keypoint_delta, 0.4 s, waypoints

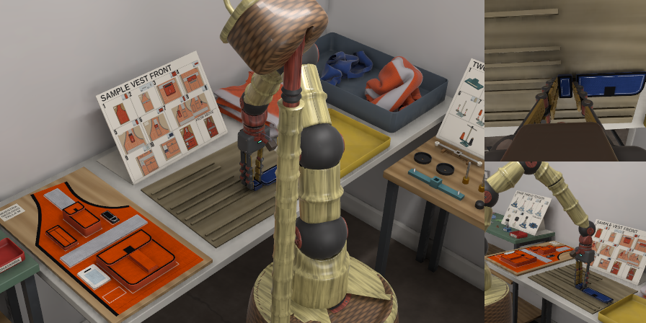R 42 1408 1886, 0 100 0, 74 0 67, 31. Base. Camera 1450, 0 58 81, 100 -1 0

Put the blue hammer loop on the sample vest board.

R496486496510500509495499495 B500500500
